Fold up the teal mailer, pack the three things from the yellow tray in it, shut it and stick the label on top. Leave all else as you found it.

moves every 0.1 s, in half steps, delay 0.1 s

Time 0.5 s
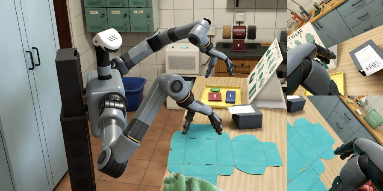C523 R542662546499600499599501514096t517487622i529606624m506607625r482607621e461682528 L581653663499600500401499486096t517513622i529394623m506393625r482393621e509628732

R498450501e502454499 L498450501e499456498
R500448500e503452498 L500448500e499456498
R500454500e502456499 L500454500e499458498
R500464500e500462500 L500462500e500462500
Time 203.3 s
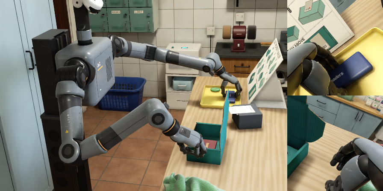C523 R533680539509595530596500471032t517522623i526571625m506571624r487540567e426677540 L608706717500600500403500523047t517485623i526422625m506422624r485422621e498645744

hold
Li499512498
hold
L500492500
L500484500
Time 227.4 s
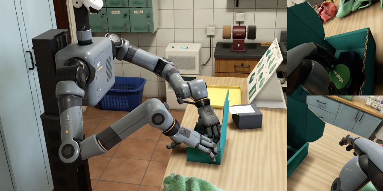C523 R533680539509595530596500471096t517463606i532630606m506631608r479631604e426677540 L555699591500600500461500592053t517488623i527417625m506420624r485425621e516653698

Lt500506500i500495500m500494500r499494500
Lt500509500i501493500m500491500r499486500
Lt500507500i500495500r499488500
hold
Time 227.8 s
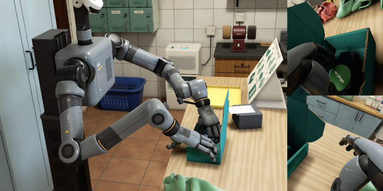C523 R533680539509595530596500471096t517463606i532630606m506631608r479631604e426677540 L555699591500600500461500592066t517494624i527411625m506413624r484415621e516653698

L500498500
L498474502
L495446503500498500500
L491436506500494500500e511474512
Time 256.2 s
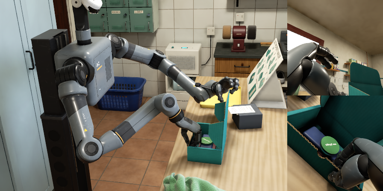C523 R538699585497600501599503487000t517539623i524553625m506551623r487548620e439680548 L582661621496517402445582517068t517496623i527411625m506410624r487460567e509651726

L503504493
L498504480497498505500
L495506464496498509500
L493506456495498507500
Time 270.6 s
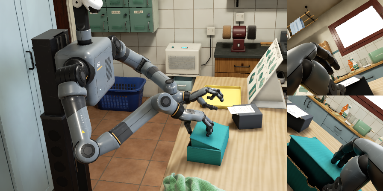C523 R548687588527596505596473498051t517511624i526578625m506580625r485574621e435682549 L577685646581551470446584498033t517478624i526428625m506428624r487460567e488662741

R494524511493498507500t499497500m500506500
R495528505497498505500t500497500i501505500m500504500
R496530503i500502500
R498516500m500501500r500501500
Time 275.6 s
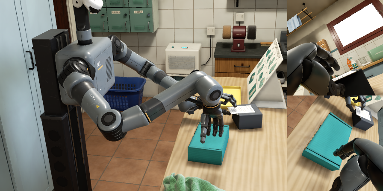C523 R550673553488597477541526588096t517487622i529602625m506607624r482607621e464646532 L592692644580551469446584498028t517475624i526431625m506431625r487460567e494665733

Lt500496500i499506500m500505500
Lt500496500i499506500m500505500
Lt500496500i499506500m500505500
Lt500495500i499506500m500505500
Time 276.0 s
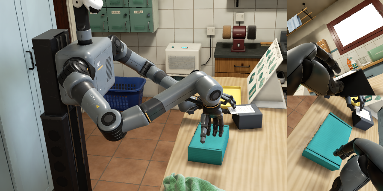C523 R550673553488597477541526588096t517487622i529602625m506607624r482607621e464646532 L592692644581551469446584498016t517470624i525438625m506437625r487460567e494665733

Lt500495500i499506500m500505500
Lt500495500i499507500m500505500
Lt500495500m500505500
Lt500495500i500504499m500505500
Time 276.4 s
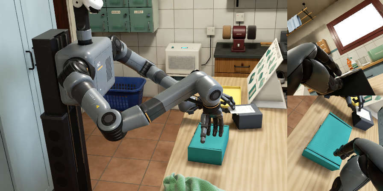C523 R550673553488597477541526588096t517487622i529602625m506607624r482607621e464646532 L592692644581551469446584498004t517464624i524445625m506443625r487460567e494665733

Lt500497499i500504499m500501499
Lt500495498i500505498m500502498r500500498
Lm500503498r500500497
hold
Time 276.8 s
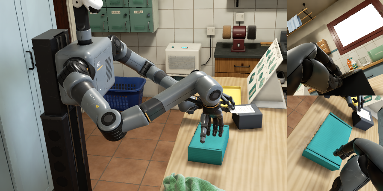C523 R550673553488597477541526588096t517487622i529602625m506607624r482607621e464646532 L592692644581550469446584498001t517463624i524447626m506444625r487460566e494665733

Lr500500497
Lr500500497
hold
Lr500499498
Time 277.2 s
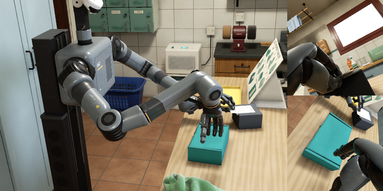C523 R550673553488597477541526588096t517487622i529602625m506607624r482607621e464646532 L592692644581550469447585498000t517462623i524447625m506444625r487459562e494665733

hold
hold
L500486500
L500470500
L500460500t501496499i500505499r500500499
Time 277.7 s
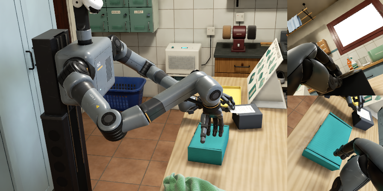C523 R550673553488597477541526588096t517487622i529602625m506607624r482607621e464646532 L592691644581551469446584498000t517462623i524447625m506445624r487459561e494664733

L498456500
L498444500t501496499
L500436500t501495499
L495438495498502500500m500502499
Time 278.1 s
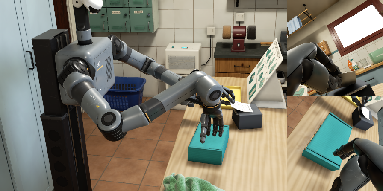C523 R550673553488597477541526588096t517487622i529602625m506607624r482607621e464646532 L592681644580551469446584498000t517462623i524449625m506446624r487459560e495660736

L481444485498504500500
L455460468496508501500
L432478454494512501500
L419490443492514502500
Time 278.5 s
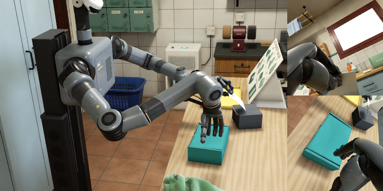C523 R550673553488597477541526588096t517487622i529602625m506607624r482607621e464646532 L587669640579550465446584498000t517462624i524449625m506446624r487459560e497656738

L416494437492514502500
L420496434496510503500
L422496428498506502500
L424494423498504500500
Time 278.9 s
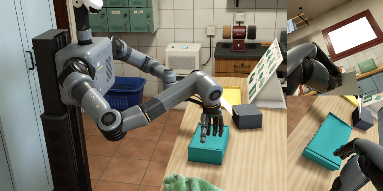C523 R550673553488597477541526588096t517487622i529602625m506607624r482607621e464646532 L569667627575550456444583500000t517462624i524449625m506446624r487459560e495660736

L426494423496506501500e508534447
L424494423494510501500
L429496429494514501500
L438496433493516504500
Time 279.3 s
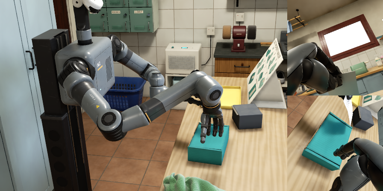C523 R550673553488597477541526588096t517487622i529602625m506607624r482607621e464646532 L552666610572549451444583500000t517462624i524449625m506446624r487459560e496668725

L455500438493514504500
L492510451496510503500
L529518464499506504500
L549524472499504506500
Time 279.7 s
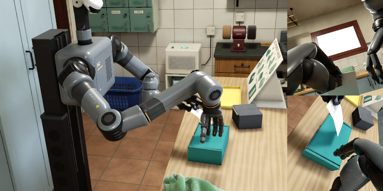C523 R550673553488597477541526588096t517487622i529602625m506607624r482607621e464646532 L543666596566548443442582502000t517462624i524449625m506446624r487459560e497672716

L551526478501502506500
L536528485501500504500
L520530490501500504500
L503532495
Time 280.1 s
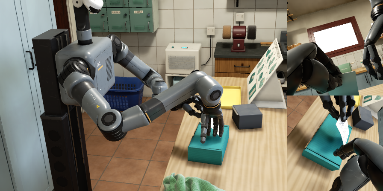C523 R550673553488597477541526588096t517487622i529602625m506607624r482607621e464646532 L552672591563551442439579503000t517462624i524449625m506446624r487459560e500672711

L490530502501502504500
L483532507
L481534508501500504500
L481534506
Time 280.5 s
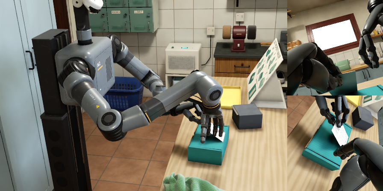C523 R550673553488597477541526588096t517487622i529602625m506607624r482607621e464646532 L551679591561553442437578504000t517462624i524449625m506446624r487459560e498673711

L483532505500500502500
L491520504
L498508500
hold
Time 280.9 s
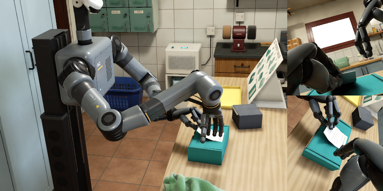C523 R550673553488597477541526588096t517487622i529602625m506607624r482607621e464646532 L548686592561554442436577504000t517462624i524449625m506446624r487459560e495676712

hold
R513508532
R524516567500498498500 L502498502500502500500
R528520580 L507500503500504500500
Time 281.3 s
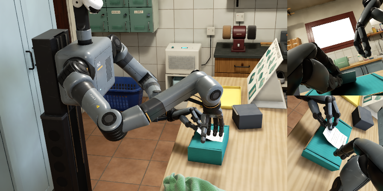C523 R551674556488597477541526588096t517487622i529602625m506607624r482607621e465647533 L548686592561554442436577504000t517462624i524449625m506446624r487459560e495676712

R527522576498498498500
R522524559 L502500500500502500500
R514526538
R506530519
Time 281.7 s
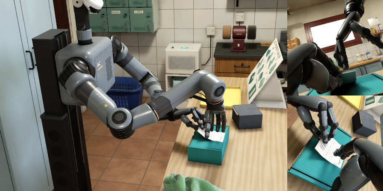C523 R557679572489596476540527588096t517487622i529602625m506607624r482607621e472649539 L549686592559554440436577506000t517462624i524449625m506446624r487459560e495675713

R501532506
R498522500
hold
hold
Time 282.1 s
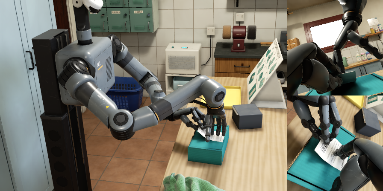C523 R557685574489596476540526588096t517487622i529602625m506607624r482607621e472651541 L549686592559554440436577506000t517462624i524449625m506446624r487459560e495675713

hold
R500500500
R500506500
R500510500
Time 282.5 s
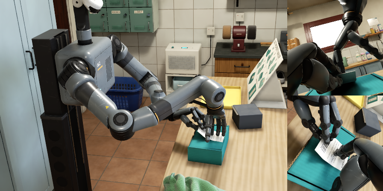C523 R557685574489597476540526588096t517487622i529602625m506607624r482607621e471651541 L549686592559554440436577506000t517462624i524449625m506446624r487459560e495675713

R500512500
R500514500
R500516500i501505498
R498520500i501506498
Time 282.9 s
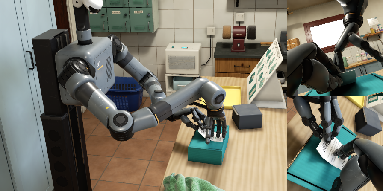C523 R557687574490597477540526588096t517487622i529602625m506606624r482607621e471652541 L549686592559554441436577506000t517462624i524449625m506447624r487459560e495675713

R498524498i501507498m500501501 L500498500t502493498i500502499
R498530498i501507497
R500534498i501507497
R500536498i501507497m500502501
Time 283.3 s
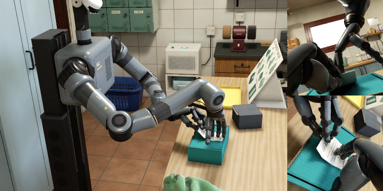C523 R557687574492597479540523589096t517487622i529604624m506606624r482607621e470653541 L549686592559554441436577506000t516463624i524450625m506447623r487459560e495675713

Ri501508497m500503501
Rm500504501
Ri501508497
Rm500505501
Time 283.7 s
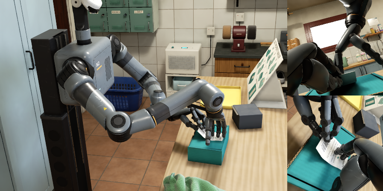C523 R558688574493598480540521589096t517487622i529607623m506604624r482607621e470653541 L548686592560554441436577506000t516463624i524451624m506447623r487459560e495675713

Ri500502499m500506501 Lt502495498
R497536496m500507501 L506496499t500498499
R499540496i500499500m500508501 L508492498t500501500i500499500m500499500
R499542496i500498501 L508492498t500501500i500498501m500498500
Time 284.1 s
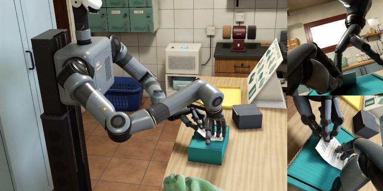C523 R558688575494598480540521589096t517487622i530611621m506604624r482607621e470654541 L549685592560554441436577506000t516464624i524451624m506447623r487459560e496675713

Ri500497501m500510500 L508492500t501500499i500496501m500497500
Ri500496502 L508492500t501500499i501494502m500497500
Ri500495502m500511500 L508492500t501502499i501491501m500494500r500500501
R499544496m500512500 L504492501t501506499i501487500m500489501r500501504
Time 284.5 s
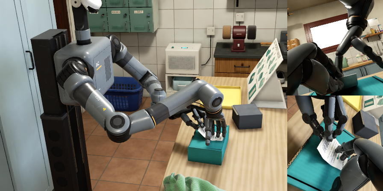C523 R558688575495598481540520589096t517487622i530611622m506603625r482607621e470654541 L549684592560554441436577506005t515469624i524451624m506445623r487459560e496674713

Ri499494502m500513499 L498496502t502505499m500491501r500501505
Ri499493502m500514499 L495496503t502503498i501489500m500495501r500501505
Ri499493503m500515499 L491496504t503499498
Ri499492503m500516499 L489496504t503497498r500500502
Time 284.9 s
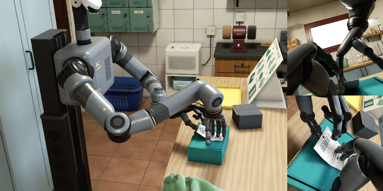C523 R558688575495598482540519590096t517487622i529610622m506602625r482607621e469654541 L549683592560554441436577506025t515478624i525438624m506435624r487460564e496674713

Rm500518498 L508500498t503495498i500499500
Ri499491503 Lt503494499r500500501
Rm500519497
Rm500520497 Lt502495500
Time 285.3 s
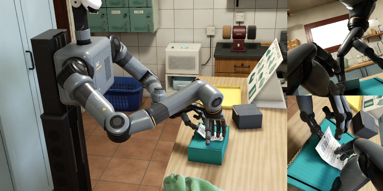C523 R558688575495598481541519589096t517487622i529606623m506603625r482607621e469654541 L549683593560554441437577506025t517476623i525434625m506435624r487460566e496674713

hold
R499544496m500521497 Lt502496500
R499544496m500521496 L505500497
Rm500521496 L504500497
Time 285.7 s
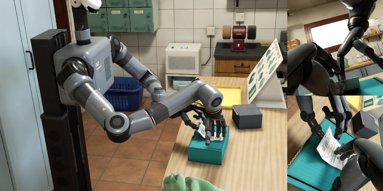C523 R557688575495598481541519589096t517487622i529606624m506604625r482607621e469654541 L549683593560554441436577506022t517474623i525434625m506435624r487460567e496674713

Rm500521495 L502502498
L500502500t501497500
hold
L500500502
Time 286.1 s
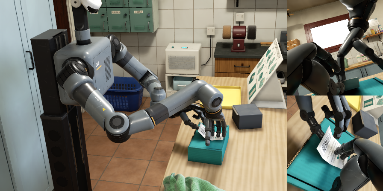C523 R557688574495598481541519589096t517487622i529606624m506607625r482607621e469654541 L549682592560554441436577506023t517474624i525434625m506435624r487460567e496674713

Rm500518496
Ri499494501
Ri499493501
Ri499492502 Lt501497499
